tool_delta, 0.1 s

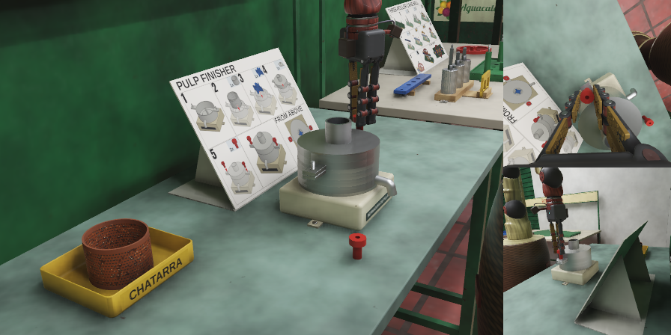R 216 338 1133, 0 100 0, 44 0 -90, 27. Base. Camera 510, -2 37 93, 100 5 0

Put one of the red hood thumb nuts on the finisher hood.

R500501501500500559492 B500500500
